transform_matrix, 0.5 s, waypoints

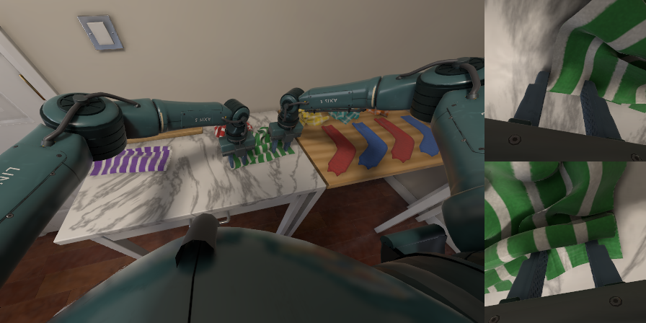R 533 -256 854, 3 1 -100, 0 -100 -1, 40. L 493 -77 855, 0 -1 -100, 12 -99 1, 36. Base. Head -11 49. Camera 105 -15 1309, 65 -13 -75, -20 -98 0
right matrix: 1.000 -0.003 0.030 0.533 -0.003 -1.000 0.010 -0.256 0.030 -0.010 -1.000 0.854; gripper: 0.040
left matrix: 0.992 0.122 0.000 0.493 0.122 -0.992 -0.010 -0.077 -0.001 0.010 -1.000 0.855; gripper: 0.036
base: 0.000 0.000 0.000
head: -0.200 0.850

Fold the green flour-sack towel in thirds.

right matrix: 0.999 0.049 0.005 0.527 0.049 -0.999 0.014 -0.270 0.005 -0.014 -1.000 0.861; gripper: 0.034
left matrix: 0.992 0.122 -0.002 0.493 0.122 -0.992 -0.010 -0.077 -0.004 0.009 -1.000 0.851
